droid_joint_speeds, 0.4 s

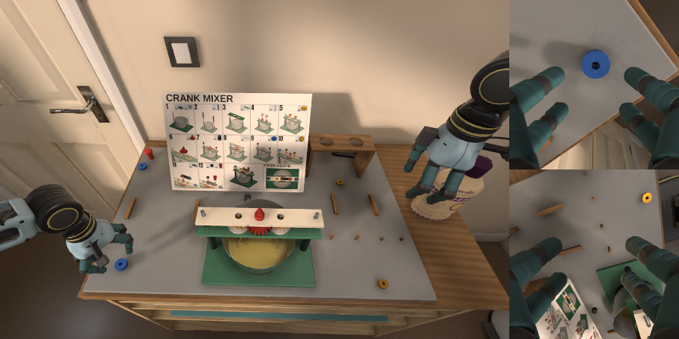R joints 91 76 -82 115 94 -98 -122, 417 -328 1120, 0 0 -100, -94 33 0, 53, tips 18 -35 131, 19 34 131, -19 34 131, -19 -34 131. L joints 56 84 -86 119 71 -66 -7, 349 353 911, 0 0 -100, -69 72 0, 50, tips 19 33 131, 19 -33 131, -19 -33 131, -19 32 131. Torso joints 806. Base. Head 0 50. Camera 130 0 1501, 64 0 -77, 0 -100 0

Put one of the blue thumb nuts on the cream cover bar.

[0.00, 0.01, 0.00, 0.00, 0.00, 0.00, -0.02, 0.52, 0.000, 0.000, 0.000, 0.000, 0.000, 0.000, 0.000, 0.000, 0.000, 0.000, 0.000, 0.000, 0.00, 0.00, 0.00, 0.00, 0.00, 0.00, 0.00, 0.55, 0.000, 0.000, 0.000, 0.000, 0.000, 0.000, 0.000, 0.000, 0.000, 0.000, 0.000, 0.000, 0.000, 0.000, 0.000, 0.000, 0.00, 0.00]
